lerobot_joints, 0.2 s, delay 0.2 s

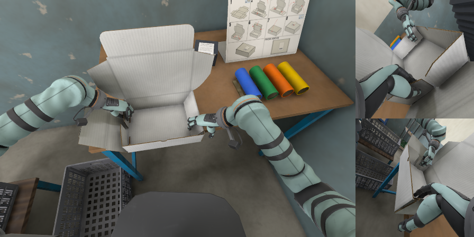R joints 26 28 -25 123 80 -99 15, 393 -71 843, 2 5 -100, 39 92 5, 67, tips 13 0 105, 18 79 105, 2 79 106. L joints 34 63 -32 110 105 -70 -15, 443 214 843, 1 -1 -100, -32 95 -1, 0, tips 10 -35 104, 17 -43 106, 4 -46 105. Torso joints 226. Base. Head 2 50. Camera 141 3 1336, 53 2 -85, 3 -100 0
{"right_j1.pos": 26.0, "right_j2.pos": 28.0, "right_j3.pos": -25.2, "right_j4.pos": 122.8, "right_j5.pos": 79.9, "right_j6.pos": -98.7, "right_j7.pos": 15.1, "right_grip.pos": 83, "right_thumb_x.pos": 12.7, "right_thumb_y.pos": -0.3, "right_thumb_z.pos": 104.9, "right_index_x.pos": 17.6, "right_index_y.pos": 79.4, "right_index_z.pos": 104.9, "right_middle_x.pos": 2.3, "right_middle_y.pos": 79.2, "right_middle_z.pos": 105.6, "left_j1.pos": 33.7, "left_j2.pos": 62.6, "left_j3.pos": -32.4, "left_j4.pos": 110.4, "left_j5.pos": 104.7, "left_j6.pos": -70.4, "left_j7.pos": -14.7, "left_grip.pos": 0, "left_thumb_x.pos": 10.2, "left_thumb_y.pos": -34.8, "left_thumb_z.pos": 104.5, "left_index_x.pos": 17.2, "left_index_y.pos": -43.0, "left_index_z.pos": 105.6, "left_middle_x.pos": 4.3, "left_middle_y.pos": -45.5, "left_middle_z.pos": 104.6, "t1.pos": 226.3, "forward.pos": 0.0, "left.pos": 0.0, "turn_left.pos": 0.0, "pan.pos": 1.7, "tilt.pos": 49.9}

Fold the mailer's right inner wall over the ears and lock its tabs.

{"right_j1.pos": 32.1, "right_j2.pos": 29.2, "right_j3.pos": -26.4, "right_j4.pos": 113.3, "right_j5.pos": 92.8, "right_j6.pos": -100.6, "right_j7.pos": -0.3, "right_grip.pos": 81, "right_thumb_x.pos": 12.4, "right_thumb_y.pos": -0.6, "right_thumb_z.pos": 105.1, "right_index_x.pos": 17.6, "right_index_y.pos": 79.5, "right_index_z.pos": 104.9, "right_middle_x.pos": 2.5, "right_middle_y.pos": 75.9, "right_middle_z.pos": 104.6, "left_j1.pos": 33.7, "left_j2.pos": 62.0, "left_j3.pos": -32.7, "left_j4.pos": 109.4, "left_j5.pos": 104.7, "left_j6.pos": -70.5, "left_j7.pos": -15.4, "left_grip.pos": 0, "left_thumb_x.pos": 16.0, "left_thumb_y.pos": -64.6, "left_thumb_z.pos": 88.5, "left_index_x.pos": 15.3, "left_index_y.pos": -22.7, "left_index_z.pos": 95.1, "left_middle_x.pos": 4.2, "left_middle_y.pos": -37.7, "left_middle_z.pos": 100.8, "t1.pos": 226.1, "forward.pos": 0.0, "left.pos": -0.1, "turn_left.pos": 0.0, "pan.pos": 1.7, "tilt.pos": 49.9}
